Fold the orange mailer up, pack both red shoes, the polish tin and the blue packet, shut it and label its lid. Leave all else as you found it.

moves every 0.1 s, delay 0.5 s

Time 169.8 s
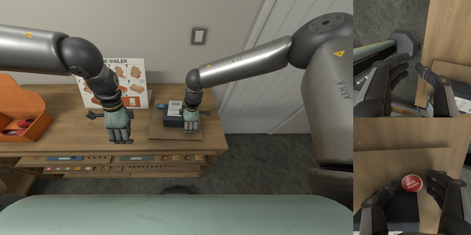C553 R518641340500600500500500400064t500458645i523541647m500541647r477540647e575527314 L451607303500598479500521598014t500517645i523485647m500485647r477485647e388512287 E500553

Rt500507498i500498499m500497499r500498499 Li500492500
Rt500511497i500497499m500494498r500497499
Rt500513496i500495499m500492498r500495499
Rt500512497i500494499m500489498r500494499
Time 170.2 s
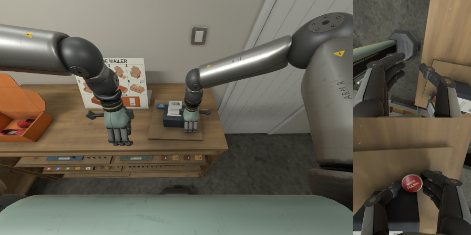C553 R518641340500600500500500400043t500469645i523529647m500529647r477528647e575527314 L451607303500598479500521598038t500528645i523473647m500473647r477473647e388512287 E500553

Rm500487497
Rm500486498
Ri500496500m500485498r500498500
Ri500496499m500485497
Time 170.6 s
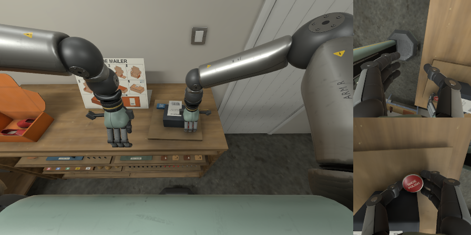C553 R518641340500600500500500400041t500473644i523525646m500531647r477525646e575527314 L451607303500598479500521598052t500536645i523466647m500466647r477466647e388512287 E500553

hold
hold
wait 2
R501497499 L504499508501489502500
R501491499 L510500525502470506500
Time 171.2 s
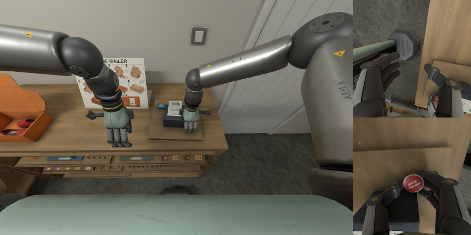C553 R518641340500600500500500400040t500473644i523524646m500531647r477520645e575527314 L451607303500598479500521598053t500536645i523465647m500466647r477466647e388512287 E500553

R501476499 L515500538503456509500
R501458500e504473489 L517500541504453509500e525501521
R503446498 L517500541504453508500e525501519
R504442494498500500500 L516500539504452508500e528497517
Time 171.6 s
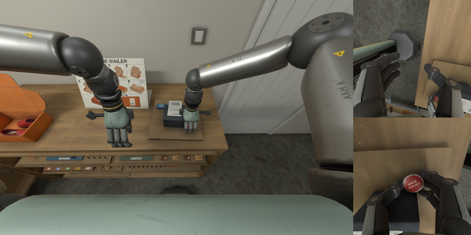C553 R518641340500600500500500400040t500473644i523523646m500531647r477520645e575527314 L451607304500598480494520598053t500536645i523465647m500466647r477466647e388512288 E500553

R512449486496500500500 L515500540504452507500e529497516
R524461474494500500500 L516500542505451507500e528502517
R533478466493500500500 L516500541505452506500e526509518
R538490461493500500500 L517500541504451505500e528507516
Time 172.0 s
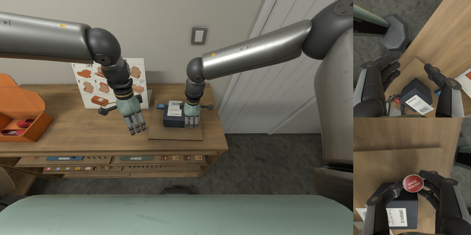C553 R518624339500600500500500400040t500473644i523523646m500531647r477520645e578517309 L458608322500599484431512571053t500536645i523465647m500466647r477466647e398512296 E500553

R540497458493500500500 L516500541504452504500e532504514
R541499456493500500500 L515500541504451504500e533508515
R540500457494500500500 L515500540505452504500e531513515
R539500457493501499500 L515501540505452503500e535511513
